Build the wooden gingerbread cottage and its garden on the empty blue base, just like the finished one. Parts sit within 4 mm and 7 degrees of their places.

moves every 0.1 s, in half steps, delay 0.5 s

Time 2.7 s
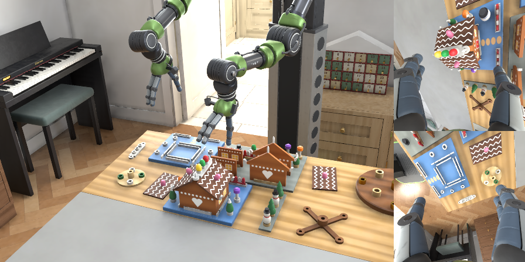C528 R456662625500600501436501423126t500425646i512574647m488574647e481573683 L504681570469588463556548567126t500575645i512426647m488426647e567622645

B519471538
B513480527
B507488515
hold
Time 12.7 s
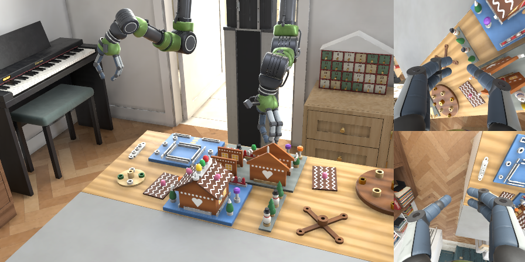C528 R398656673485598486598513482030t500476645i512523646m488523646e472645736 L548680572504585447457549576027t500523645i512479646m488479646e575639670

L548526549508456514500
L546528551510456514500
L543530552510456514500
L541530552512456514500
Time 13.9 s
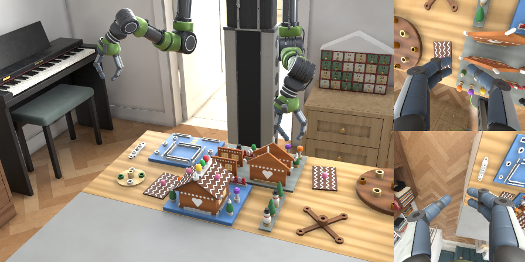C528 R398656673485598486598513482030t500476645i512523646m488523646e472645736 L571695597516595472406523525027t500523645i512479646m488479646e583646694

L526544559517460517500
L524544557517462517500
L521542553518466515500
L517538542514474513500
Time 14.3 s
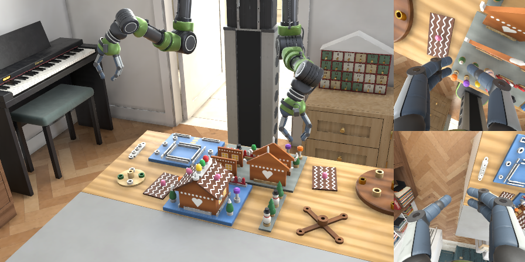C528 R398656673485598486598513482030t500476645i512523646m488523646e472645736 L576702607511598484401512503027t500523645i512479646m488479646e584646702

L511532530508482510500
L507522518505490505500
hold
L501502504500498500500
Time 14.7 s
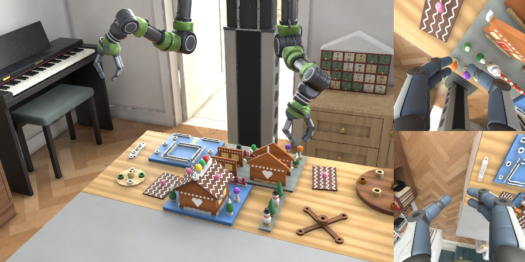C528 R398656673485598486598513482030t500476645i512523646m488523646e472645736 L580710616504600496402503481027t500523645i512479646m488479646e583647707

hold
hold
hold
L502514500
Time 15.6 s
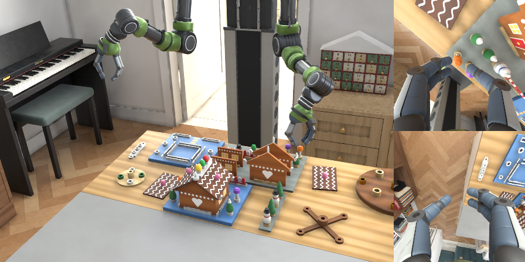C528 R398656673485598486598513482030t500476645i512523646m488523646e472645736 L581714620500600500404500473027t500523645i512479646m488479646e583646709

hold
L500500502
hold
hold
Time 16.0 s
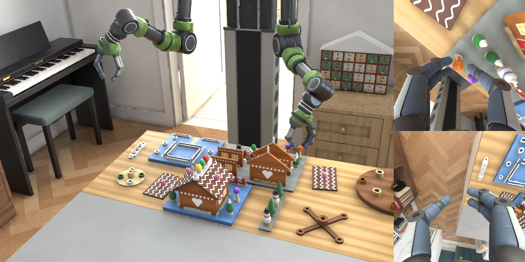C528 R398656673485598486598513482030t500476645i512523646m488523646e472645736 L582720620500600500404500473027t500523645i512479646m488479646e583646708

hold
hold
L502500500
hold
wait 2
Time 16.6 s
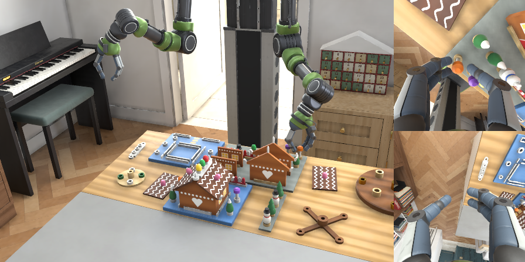C528 R398656673485598486598513482030t500476645i512523646m488523646e472645736 L582721620500600500404500473027t500523645i512479646m488479646e583646708

Lt500496500i500503500m500503500
Lt500495500i500504500m500504500
Lt500495500
Lt500495500i500504500m500504500
Lt500495500i500504500m500504500
Lt500495500i500504500m500504500
Lt500501500i500504500m500499500
Lt500498499i500499500m500501500
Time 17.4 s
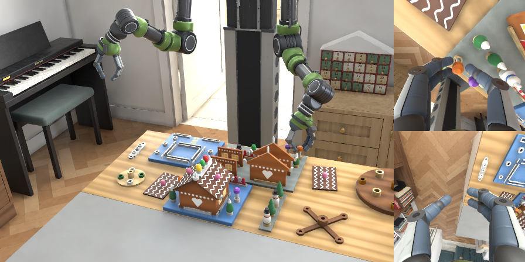C528 R398656673485598486598513482030t500476645i512523646m488523646e472645736 L582721620500600500404500473019t500518645i512482646m488482646e583646708

Lt500494498i500502499m500504499
Lt500490496i500504498m500507498
L500496502t500491497i500505498
L500482502t500493497i500505498m500508497
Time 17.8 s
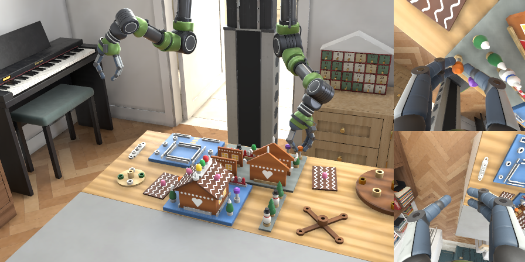C528 R398656673485598486598513482030t500476645i512523646m488523646e472645736 L582721620500600500404500473015t500516646i512485646m488483647e583646708

L500460502
L493430503
L481404507500502500500
L455398514
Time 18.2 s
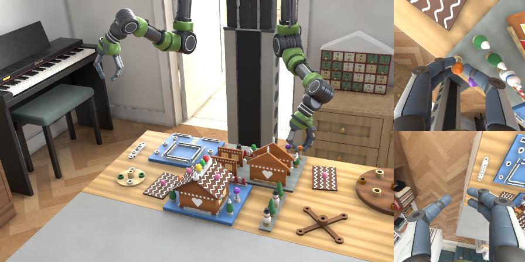C528 R398656673485598486598513482030t500476645i512523646m488523646e472645736 L582721620500600500404500473013t500514645i512485646m488483647e583647708

L425404523500504500500t500492497i500506498m500508497
L399424531500506500500t500491497m500509497
L384442536500506500500t500490496i500507498m500510497
L375462539
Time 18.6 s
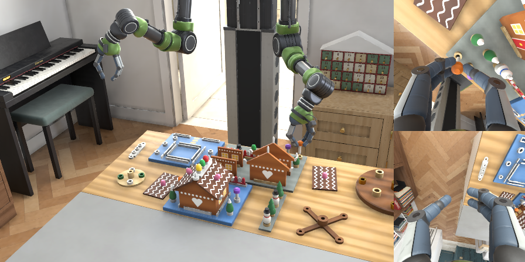C528 R398656673485598486598513482030t500476645i512523646m488523646e472645736 L581711620500600500404500473013t500514645i512485646m488483647e583646710

L371474538500504502500
L369484540500504502500
L367488539500506502500
L367494539
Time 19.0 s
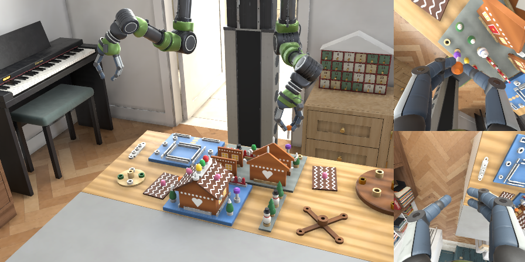C528 R398656673485598486598513482030t500476645i512523646m488523646e472645736 L566697625501600500403501476012t500514645i512486646m488483646e584646715

L367500539500504502500
L367504539502504502500
L367508539502504502500
L365510539500504502500
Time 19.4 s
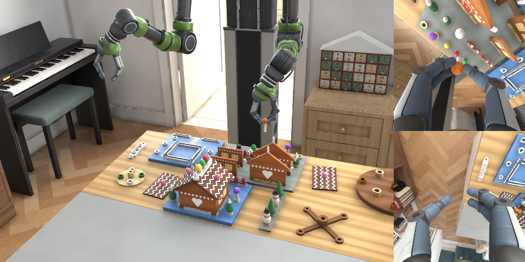C528 R398656673485598486598513482030t500476645i512523646m488523646e472645736 L543694631501600500402501478012t500514645i512486646m488483647e587646717

L367514539500504502500
L367516539500504502500
L367518539500504502500
L367520539500504502500
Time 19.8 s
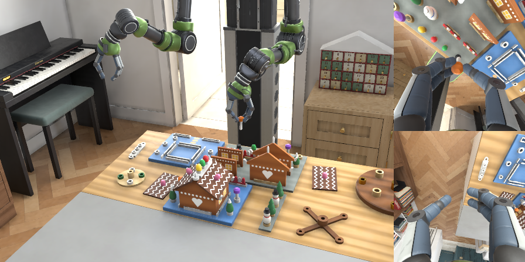C528 R398656673485598486598513482030t500476645i512523646m488523646e472645736 L521694637501600500402501481012t500514645i512486646m488483647e588646711

L369522540500504502500
L371526538500504502500
L371528538500504502500
L373532538500506502500
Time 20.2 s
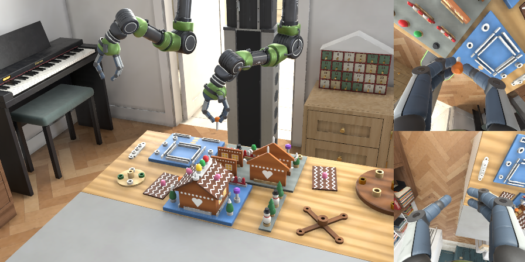C528 R397656673485598486598513482030t500476645i512523646m488523646e472645736 L498697644501600500401501483012t500514645i512486646m488483647e581646703

L375536539
L382542536502506502500
L393546532
L423546523500504502500
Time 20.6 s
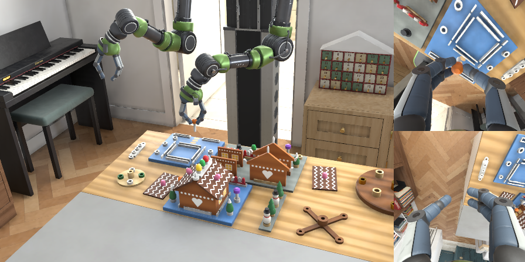C528 R397656673485598486598513482030t500476645i512523646m488523646e472645736 L475701650501600500401501485012t500514645i512486646m488483647e567645696

L452544516500504502500
L480530509t500491497m500510496
hold
hold
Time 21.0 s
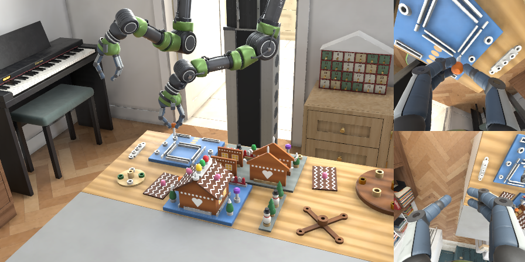C528 R397656673485598486598513482030t500476645i512523646m488523646e472645736 L454708656501600500401501488012t500514645i512486646m488483647e550639691

hold
hold
hold
L500504498500500498500
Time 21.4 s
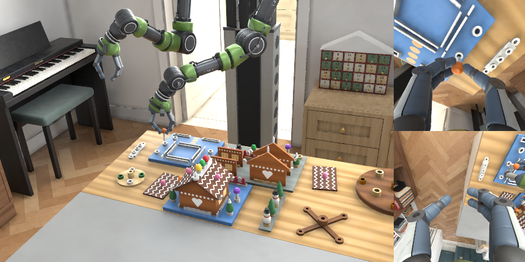C528 R397656673485598486598513482030t500476645i512523646m488523646e472645736 L448714658501600500400501490012t500514645i512486646m488483646e543636690

L501508494501500496500
L501514494
L502520498
L502522500
L502522502
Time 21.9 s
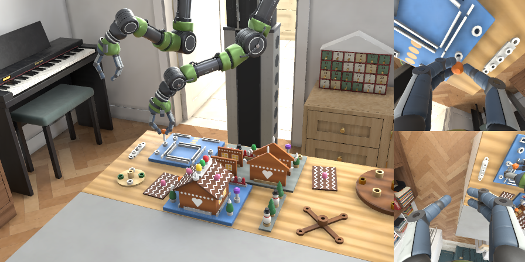C528 R397656673485598486598513482030t500476645i512523646m488523646e472645736 L448715658501600500400501490012t500514645i512486646m488484646e543636690

hold
hold
L502500500
hold
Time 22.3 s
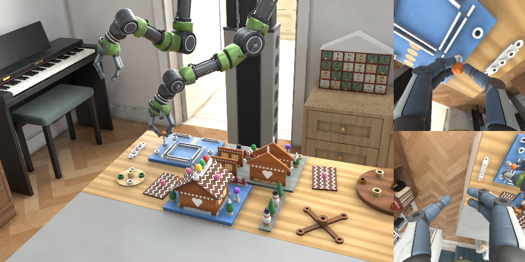C528 R397656673485598486598513482030t500476645i512523646m488523646e472645736 L448718657502600501401502490012t500514645i512486646m488484646e541635689

hold
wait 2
Lt500495499i500504499m500505499
L502498500t500501500i500501500m500501500
L502496500t500501500i500498500m500498500
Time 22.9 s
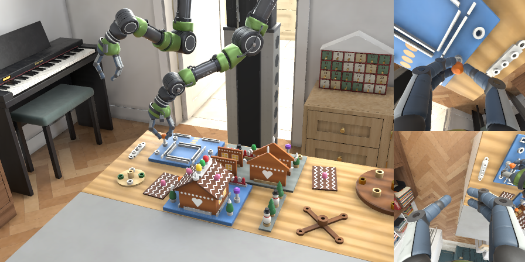C528 R397656673485598486598513482030t500476645i512523646m488523646e472645736 L448720657502600501401502490012t500514645i512486646m488484646e540634688

L504494501t500503500i500497500m500497500
L506480501t500503500i500496500m500496500
L513464498t500507500i500494500m500495500
L542452491t500505500m500497500
L574450483m500499500
L606456474
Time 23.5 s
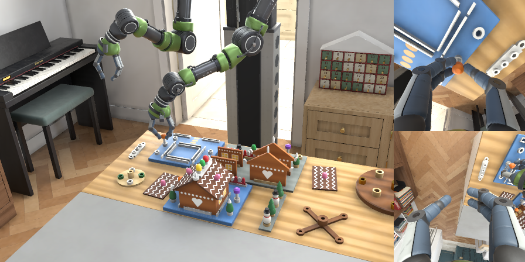C528 R397656673485598486598513482030t500476645i512523646m488523646e472645736 L448720657502600501401502490015t500516646i512485646m488482647e540634688

L623464469t500501500
L634472469
L636478467500500500500
L636482467
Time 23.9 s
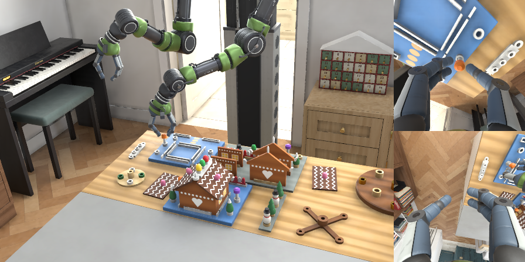C528 R397656673485598486598513482030t500476645i512523646m488523646e472645736 L451714656502600501401502490026t500522646i512479646m488478647e548638690

L634486467
L634490467500498500500
L634490467
L636492467
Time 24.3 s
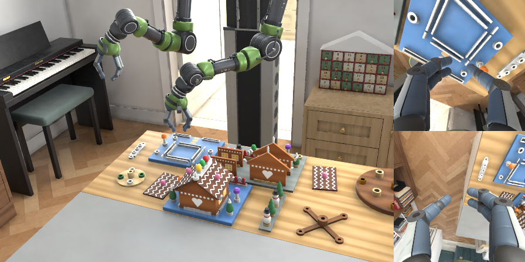C528 R398656673485598486598513482030t500476645i512523646m488523646e472645736 L474708650502600501401502490028t500523646i512478646m488478647e566644695

L636494467
L636496467
L634498465
L634500465500500500500
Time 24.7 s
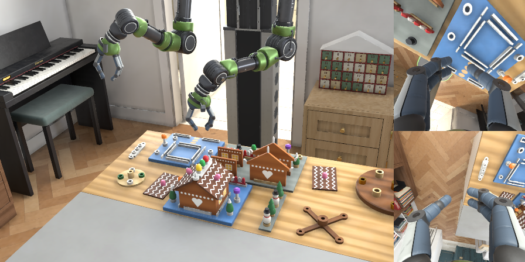C528 R397656673485598486598513482030t500476645i512523646m488523646e472645736 L494706645501600501401501490028t500523646i512478646m488478647e580646702

L634502467
L634504467
L634506467
L634510467
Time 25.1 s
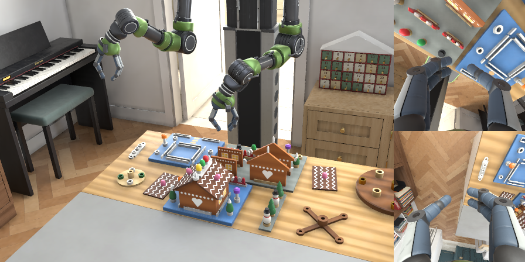C528 R398656673485598486598513482030t500476645i512523646m488523646e472645736 L517705639501600501401501489028t500523646i512478646m488478647e587646710

L634514467
L628520468
L617528470498500500500
L587536477
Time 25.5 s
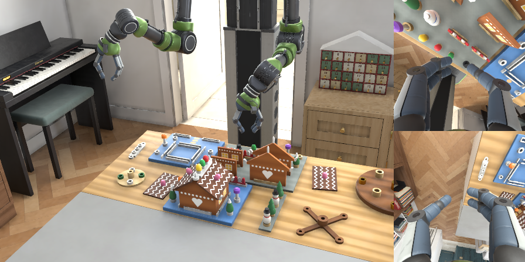C528 R398656673485598486598513482030t500476645i512523646m488523646e472645736 L540705633500600501401500489028t500523646i512478646m488478647e587646716

L555538486
L528528493
hold
hold
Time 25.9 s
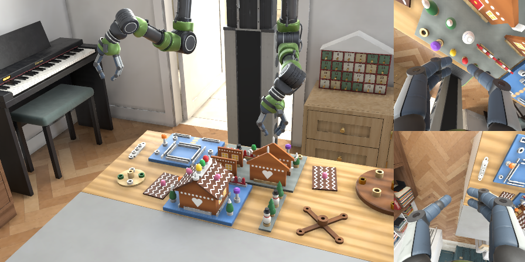C528 R398656673485598486598513482030t500476645i512523646m488523646e472645736 L562708628500600501401500489028t500523646i512478646m488478647e584646715

hold
hold
L500514502
L499530504
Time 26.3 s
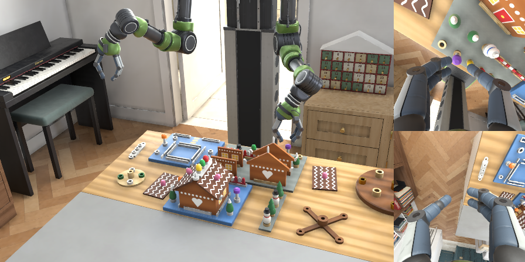C528 R398656673485598486598513482030t500476645i512523646m488523646e472645736 L571714625499600500401500489028t500523646i512478646m488478647e583646712

L499540504
L500538502
L500526502
hold
hold
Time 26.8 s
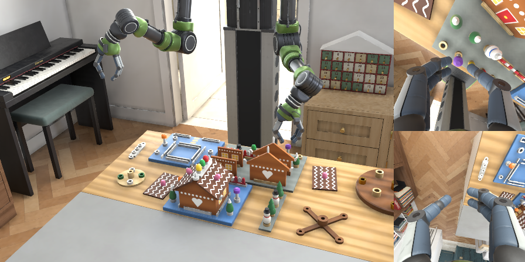C528 R398656673485598486598513482030t500476645i512523646m488523646e472645736 L571715625500600500401500489028t500523646i512478646m488478647e583646712

hold
hold
Lt500494500i500504501m500505500
hold
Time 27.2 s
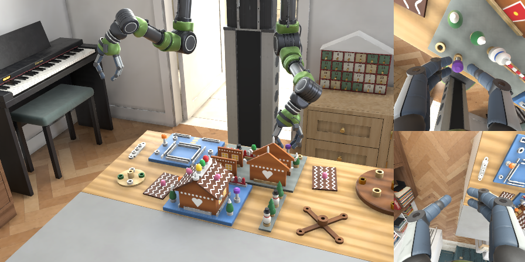C528 R398656673485598486598513482030t500476645i512523646m488523646e472645736 L571721625500600500401500489028t500523646i512478646m488478647e583646711

Lt500494500i500505500m500505500
Lt500494500i500506500m500505500
Lt500494500i500506500m500505500
Lt500499500i500503500m500502500
Lt500496498i500503498m500503499
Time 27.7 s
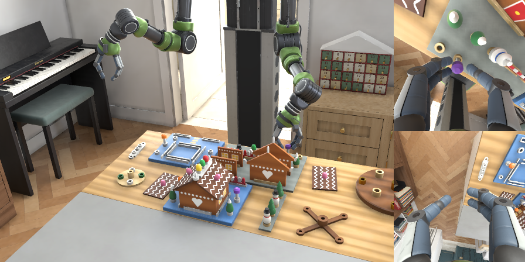C528 R398656673485598486598513482030t500476645i512523646m488523646e472645736 L571721625500600500401500489021t500519646i512481647m488481647e583646711

Lt500491496i500506497m500506497
Lt500488494i500508496m500508496
Lt500489495m500508497
L502490500i500509497m500509497
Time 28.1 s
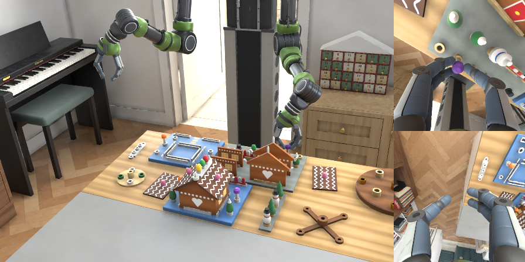C528 R398656673485598486598513482030t500476645i512523646m488523646e472645736 L571721625500600500401500489014t500516646i512484648m488484647e583646711

L502474500
L485454503500498500500
L458440509500496500500
L424438515500494500500
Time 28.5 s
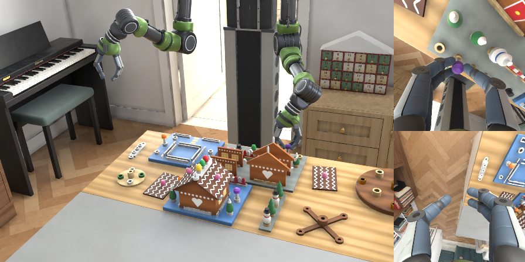C528 R398656673485598486598513482030t500476645i512523646m488523646e472645736 L571721625500600500401500489012t500514645i512484646m488484646e583646711

L395446518500492500500
L378460521500492500500
L370470521500492500500
L368480521500492502500
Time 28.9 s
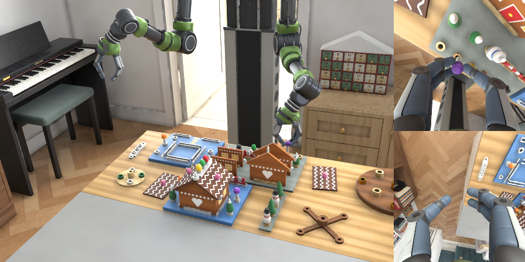C528 R398656673485598486598513482030t500476645i512523646m488523646e472645736 L568715626500600500401500488012t500514645i512484647m488484646e583646713

L366484521500492502500
L364490522500492502500
L364494522500492502500
L364500522500492502500
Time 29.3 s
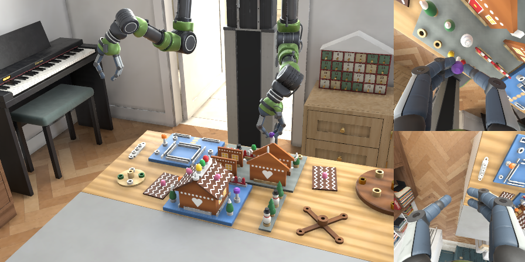C528 R398656673485598486598513482030t500476645i512523646m488523646e472645736 L547707629501600500401501483012t500514645i512484647m488485646e586646715

L366506521500492502500
L370516521500492502500
L378526521500492502500
L401536517500494502500
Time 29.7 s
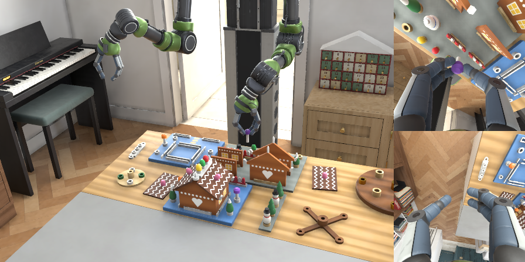C528 R398656673485598486598513482030t500476645i512523646m488523646e472645736 L526705632501600500402501479012t500514645i512484647m488485646e587646710

L437540511500496502500
L468536507500496502500
hold
hold
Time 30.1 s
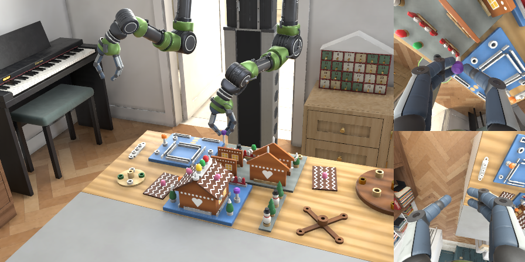C528 R397656673485598486598513482030t500476645i512523646m488523646e472645736 L504708635501600500403501475012t500514645i512484647m488485646e580646702

hold
Lt500491497
hold
L502500500
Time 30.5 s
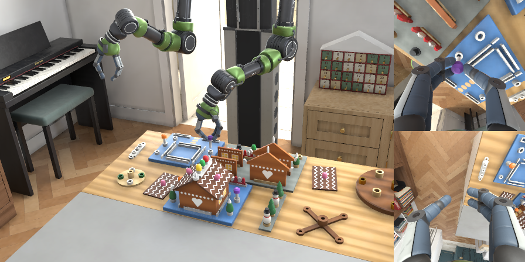C528 R397656673485598486598513482030t500476645i512523646m488523646e472645736 L495714637501600500404501472012t500514645i512484647m488485646e576646698

L500506500502500498500
L500512500503500496500
L500518502
L502520502
